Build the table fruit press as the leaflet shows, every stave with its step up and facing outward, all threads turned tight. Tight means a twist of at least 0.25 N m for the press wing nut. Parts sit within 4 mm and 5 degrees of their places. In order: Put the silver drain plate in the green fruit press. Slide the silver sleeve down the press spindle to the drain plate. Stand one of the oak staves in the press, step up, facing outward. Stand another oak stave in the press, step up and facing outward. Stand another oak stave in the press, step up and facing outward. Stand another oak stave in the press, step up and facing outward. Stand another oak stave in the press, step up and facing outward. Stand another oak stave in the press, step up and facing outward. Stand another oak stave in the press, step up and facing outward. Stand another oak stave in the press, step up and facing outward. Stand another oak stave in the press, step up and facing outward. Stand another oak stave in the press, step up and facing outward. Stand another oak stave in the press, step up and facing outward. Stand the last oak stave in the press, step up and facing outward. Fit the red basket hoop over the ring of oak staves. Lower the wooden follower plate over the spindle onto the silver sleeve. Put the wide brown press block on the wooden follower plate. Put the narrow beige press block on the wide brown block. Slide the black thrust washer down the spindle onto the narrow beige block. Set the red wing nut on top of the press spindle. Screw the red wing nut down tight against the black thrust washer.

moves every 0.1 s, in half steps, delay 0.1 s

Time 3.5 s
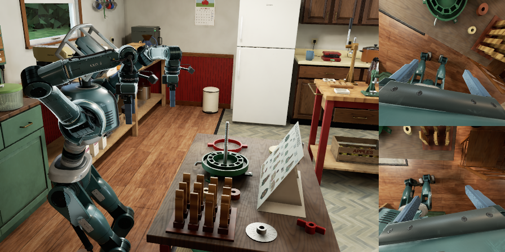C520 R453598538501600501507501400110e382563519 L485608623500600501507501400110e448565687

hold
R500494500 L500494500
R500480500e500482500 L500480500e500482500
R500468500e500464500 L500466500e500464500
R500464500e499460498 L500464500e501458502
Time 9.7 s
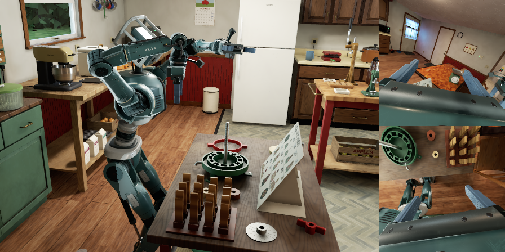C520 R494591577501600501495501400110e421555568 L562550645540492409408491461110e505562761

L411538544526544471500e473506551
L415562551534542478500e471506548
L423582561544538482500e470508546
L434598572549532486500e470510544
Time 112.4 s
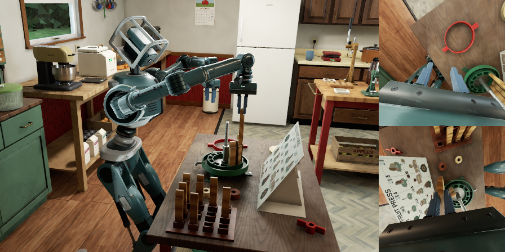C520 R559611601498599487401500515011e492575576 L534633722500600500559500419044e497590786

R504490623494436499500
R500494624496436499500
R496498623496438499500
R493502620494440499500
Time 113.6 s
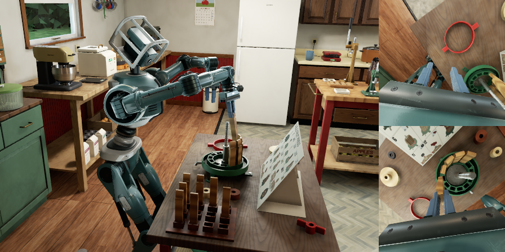C520 R556638656515598486433500425011e504582602 L534633722500600500559500419044e497590786

R499552504500498500500
R500524502
hold
hold
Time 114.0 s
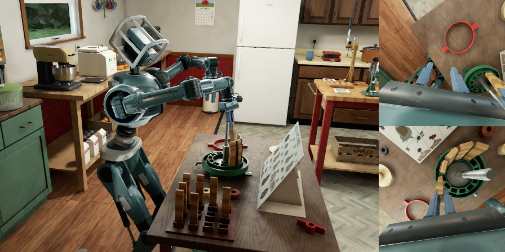C520 R556647657515598487435500424011e506587601 L534633722500600500559500419044e497590786

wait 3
R499502496
R500506492501500502500
R499512487
R499514487
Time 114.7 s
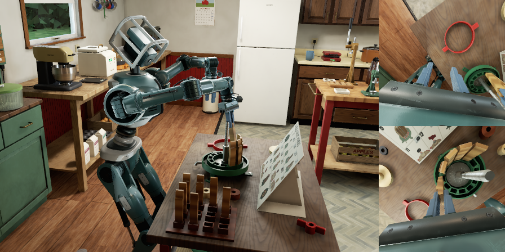C520 R556648656515598487434500424011e506587601 L534633722500600500559500419044e497590786

R498514491500500502500
R499512498
R498510501
R498506501502500500500
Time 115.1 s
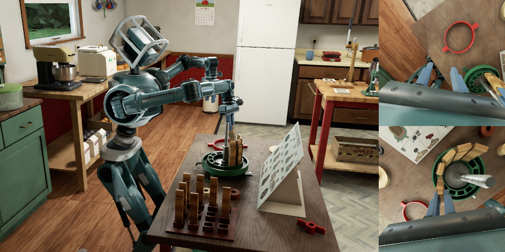C520 R556651654513598487434499424011e506588599 L534633722500600500559500419044e497590786

R500504498503500503500
R505504495506500508500
R510504492510500511500
R513506489511500513500
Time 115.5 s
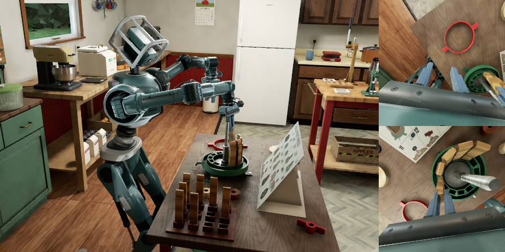C520 R556652654510599490434499424011e506590598 L534633722500600500559500419044e497590786

R514506487511500513500
R511508488510500511500
R508512492506500508500
R508514494505500505500
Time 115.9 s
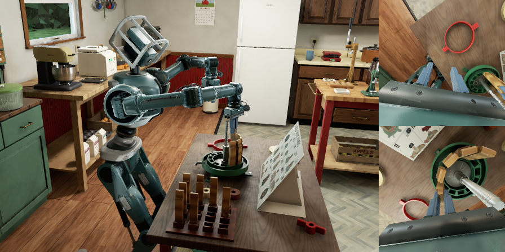C520 R559654651501600498435499424011e507594597 L534633722500600500559500419044e497590786

R505518495
R503520497
R500516498
R500510498
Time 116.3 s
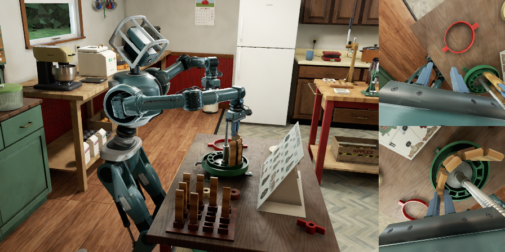C520 R560657650498600500435499424011e507597597 L534633722500600500559500419044e497590786

hold
hold
R502504500500500500521
hold
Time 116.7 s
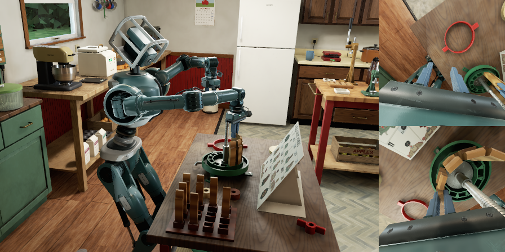C520 R560658650498600501435500424011e507597596 L534633722500600500559500419044e497590786

R500504500498500500500
hold
hold
hold
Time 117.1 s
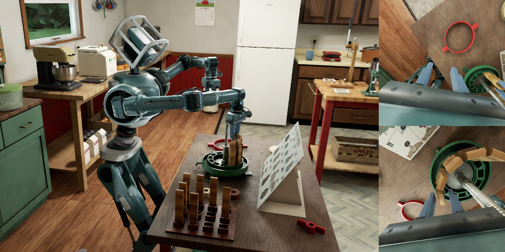C520 R560659650498600500434499424032e507598597 L534633722500600500559500419044e497590786

R500494500
R500486500
R500470500
R499450498
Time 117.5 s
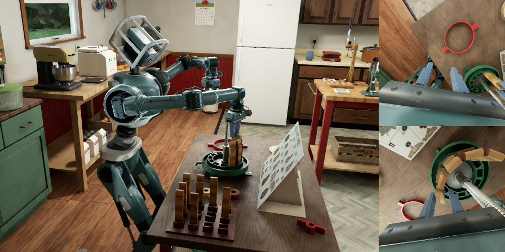C520 R560657650498600500434499424032e507597597 L534633722500600500559500419044e497590786

R497428489
R493412478500498500500
R487412462500494500500
R479424443500490500500
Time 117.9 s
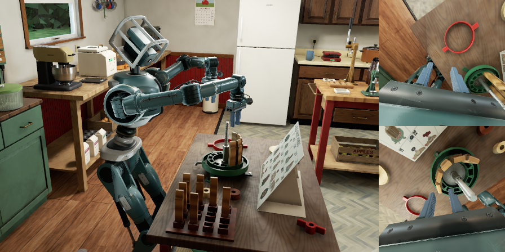C520 R559640647499600500435499424032e505590595 L534633722500600500559500419044e497590786

R474452423500488500500
R471488404500486500500
R468514391500484502500e456506404
R464528388500482502500e451512407
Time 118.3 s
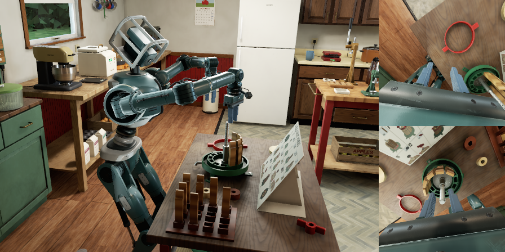C520 R553632628499600500443500418032e499585580 L534633722500600500559500419044e497590787

R464534390500482500500
R464536390500484500500
R465536386500484502500
R465534386498484501500
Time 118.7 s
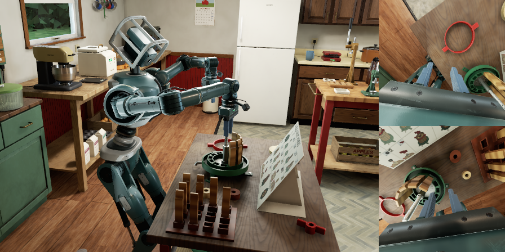C520 R545640604499600500454500411032e487589560 L534633722500600500559500419044e497590786

R464534388498482500500
R464534388500482500500e431522446
R466534388500484500500e431520454
R466536388498484500500e434520461
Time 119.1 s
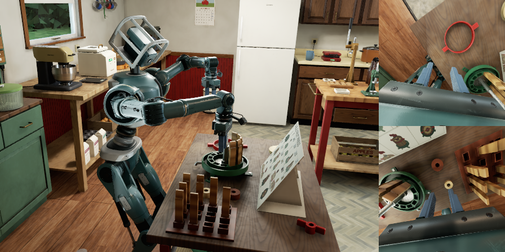C520 R538647579500600500467500406032e472595546 L534633722500600500559500419044e497590787

R465538392498484500500
R468536397500484500500
R472532413500486500500
R483522438498490500500
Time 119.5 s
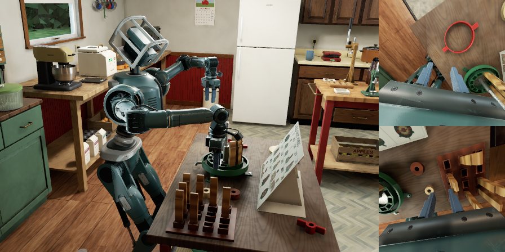C520 R531655556500600501478501402032e458600539 L534633722500600500559500419044e497590786

R490512467
R497504489
R500500498
hold
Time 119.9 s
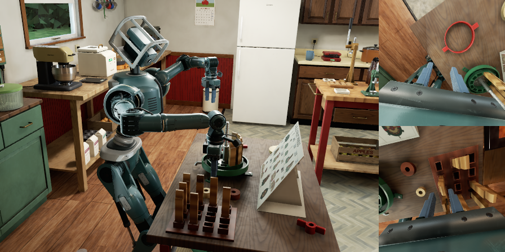C520 R529657549500600500481500402032e454602537 L534633722500600500559500419044e497590786

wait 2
R500504500500498500500
R500512498
R501522496500498500500
R499530496500498500500
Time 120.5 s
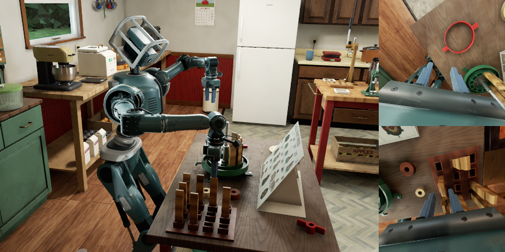C520 R529659549500600500482500402032e454602537 L534633722500600500559500419044e497590786

R499534498
R500530500
R500522500
R500512500500500500468
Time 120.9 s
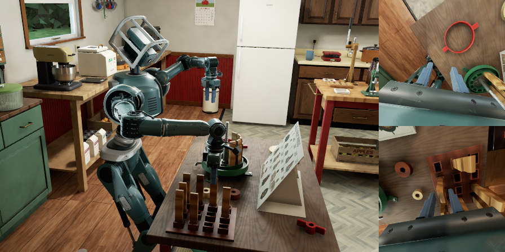C520 R529666549500600500483500401032e454604537 L534633722500600500559500419044e497590786

R500506500
hold
hold
hold
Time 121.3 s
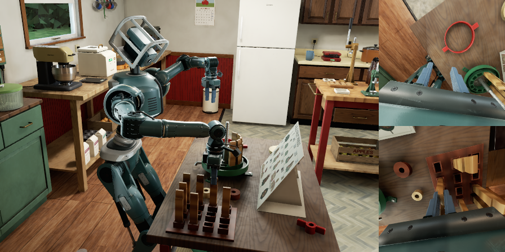C520 R529667549500600500483500401011e454605537 L534633722500600500559500419044e497590786

hold
R500496500
R500484500
R500468502
R499440504
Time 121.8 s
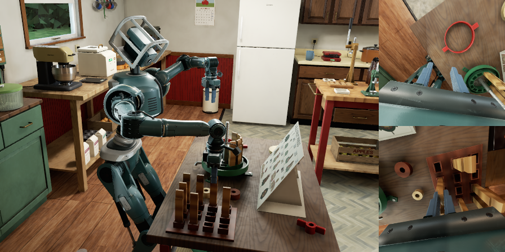C520 R529665549500600500483500401011e454605537 L534633722500600500559500419044e497590786

R496414507
R490396514e493464502
R487390519
R485392525500500498500
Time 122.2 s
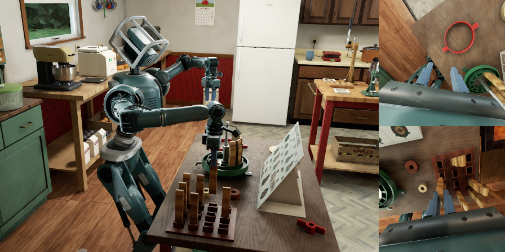C520 R527645551500600500483500401011e453600537 L534633722500600500559500419044e497590786

R483402533
R472434553500500498500
R463468573500500498500
R459496591501500496500
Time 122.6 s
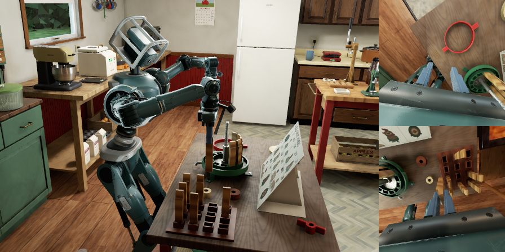C520 R522628560502600499483500401011e452594538 L534633722500600500559500419044e497590786

R461514606501500496500e496496499
R465522613501500496500e511490505
R473522615501502496500e526484511
R485524618499502496500
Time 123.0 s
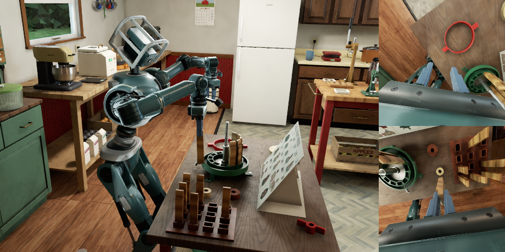C520 R514630583506600499483500402011e452593538 L534633722500600500559500419044e497590786

R495524618500500494500
R506524617501500494500
R516524615501500494500e584474552
R529524615501500494500e589472566
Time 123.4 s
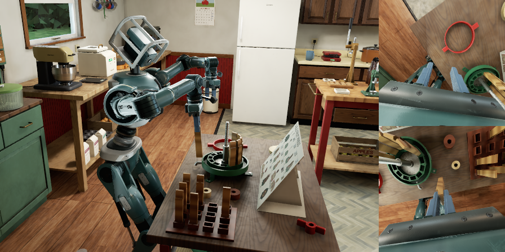C520 R514635608510599498482499402011e465588544 L534633722500600500559500419044e497590786

R540522611500500494500
R551522608500500494500
R561522602500502494500
R571522596501502494500
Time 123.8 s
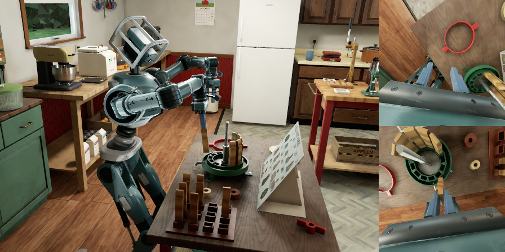C520 R523640632514599497482499402011e485584560 L534633722500600500559500419044e497590786

R576522591501500494500e561504592
R580524584500500494500
R578522575500500494500
R560516556
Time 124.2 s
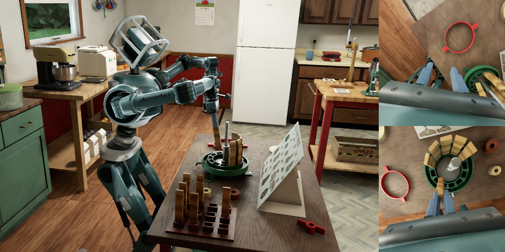C520 R538645651517598496481499402011e499584581 L534633722500600500559500419044e497590786

R541510535501500496500
R521506516
hold
R502500500
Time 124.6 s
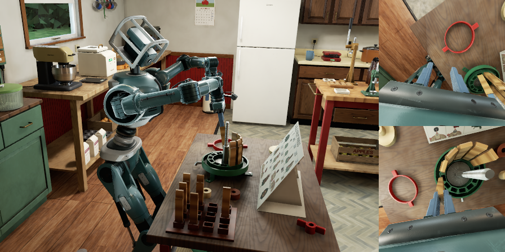C520 R545647658519598497481500402011e503587591 L534633722500600500559500419044e497590786

hold
R500500500
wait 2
R501502496
R504506493498500500500
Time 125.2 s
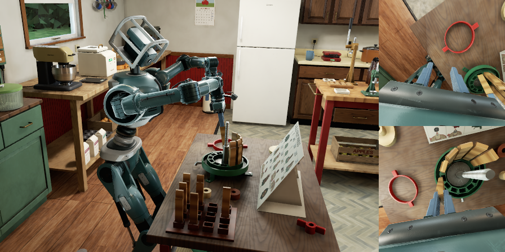C520 R546647658519598497481500402011e504587591 L534633722500600500559500419044e497590786

R505512489
R505516487
R503516488
R501514496
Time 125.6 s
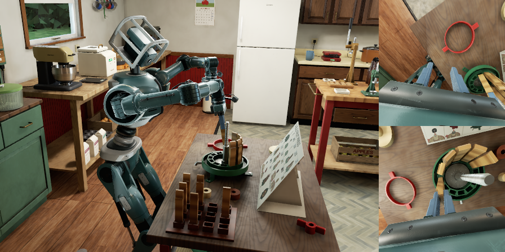C520 R547649655519598496481500402011e504588590 L534633722500600500559500419044e497590786

R498510500
R498506501
R500504500501500504500
R504504499502500509500
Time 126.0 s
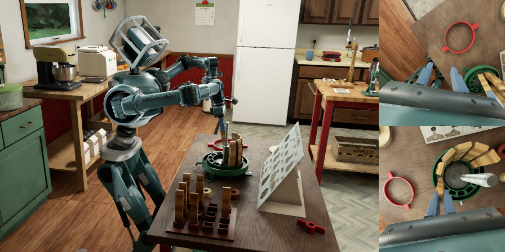C520 R546651655519598496481500402011e504589589 L534633722500600500559500419044e497590786

R511506497503500513500
R517506496504500517500
R517506496504500517500
R517508496502500515500
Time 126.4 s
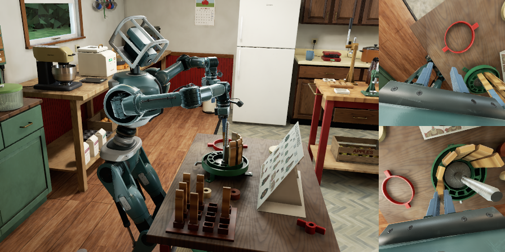C520 R549653654508600499481500402011e505592590 L534633722500600500559500419044e497590786

R513512497501500511500
R511514499500500506500
R507518498
R504520499500500502500
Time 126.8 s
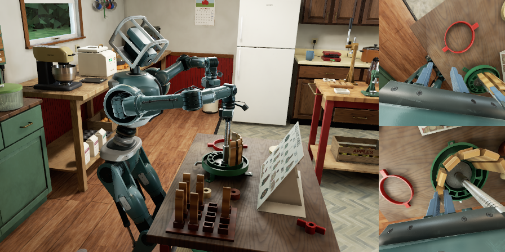C520 R552655654501600500481500402011e506595593 L534633722500600500559500419044e497590786

R502516499
R500512498
hold
hold
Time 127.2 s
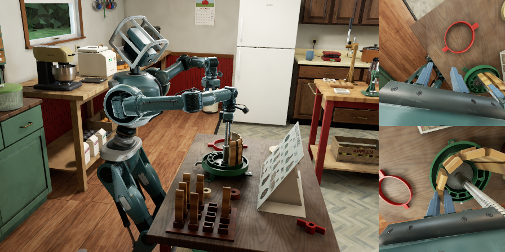C520 R552658654500600500481500402011e507597594 L534633722500600500559500419044e497590786

hold
R500502500498500500521
hold
hold
R500500500
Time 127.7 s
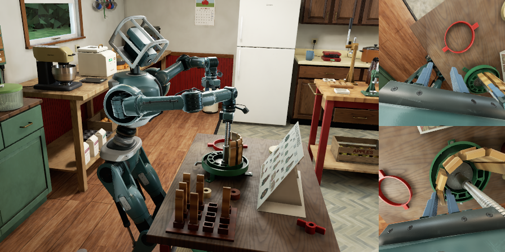C520 R552659654500600499481499402026e507597594 L534633722500600500559500419044e497590786

hold
hold
R500496500
R500486500
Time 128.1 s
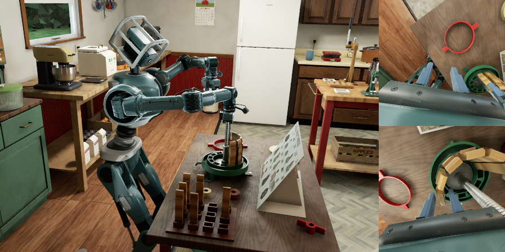C520 R552659654500600499481499402032e507597594 L534633722500600500559500419044e497590786

R500468500
R500450498502502500500
R499430489502508500500
R498412477500518500500
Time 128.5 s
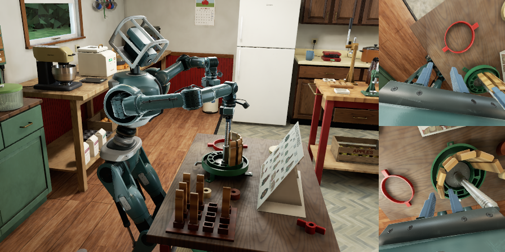C520 R552650653500600500480500402032e506594594 L534633722500600500559500419044e497590786

R495410462500528500500
R493420445500540500500e472452462
R491444428500552500500
R489472413502562500500
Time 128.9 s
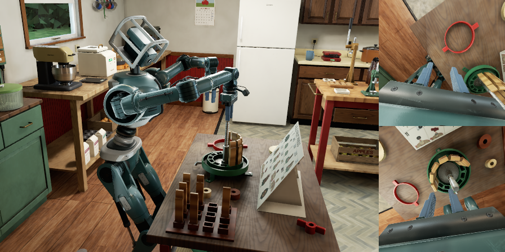C520 R551632643501600500456500410032e502585588 L534633722500600500559500419044e497590786

R489496404502570500500
R490510401502572500500
R490518401500572500500
R490524399500574500500
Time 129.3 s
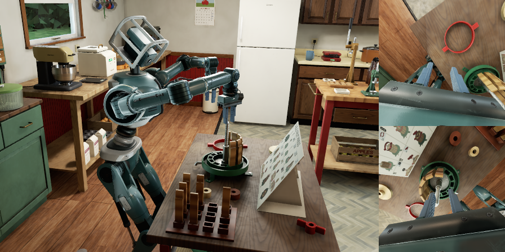C520 R549632622501600500417501444032e494583573 L534633722500600500559500419044e497590786

R490526399502574500500
R490526401502572500500e456508446
R490526401500572500500e456506452
R489526398500572500500e456512454
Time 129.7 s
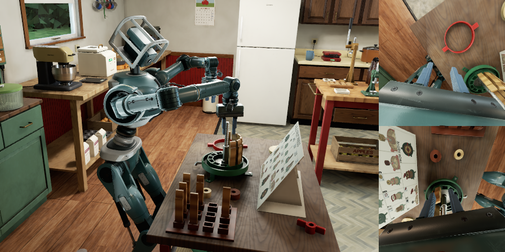C520 R547637600500600500400500497032e485585560 L534633722500600500559500419044e497590786

R488528400502572500500e459516459
R490528401502572500500e460516463
R490526401500572500500e463516468
R489526398500574500500e466512473
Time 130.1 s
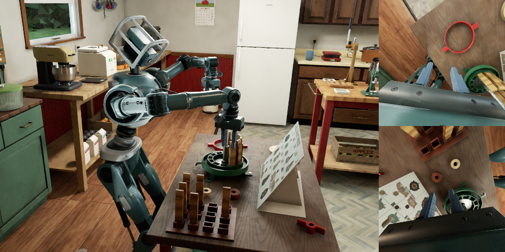C520 R544643578500600500413500550032e475588550 L534633722500600500559500419044e497590786

R490526401500572500500e467516475
R490526399500572500500e472518479
R489528398500572500500e473514483
R490528399500572500500
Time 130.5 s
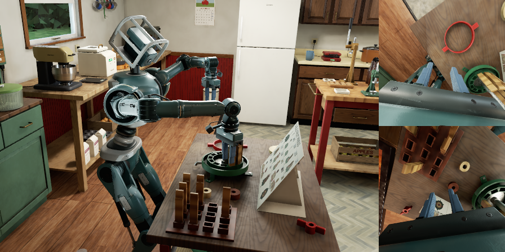C520 R542649556500600500453500588032e468592545 L534633722500600500559500419044e497590787

R491528403500570500500
R491530405500568500500
R491526421500556500500
R493516445498540500500
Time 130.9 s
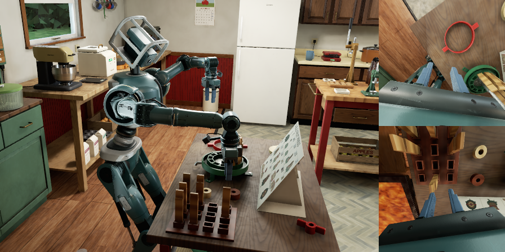C520 R540655535500600500503500600032e465595542 L534633722500600500559500419044e497590786

R497508470498522500500
R499502487
R500500498500502500500
hold
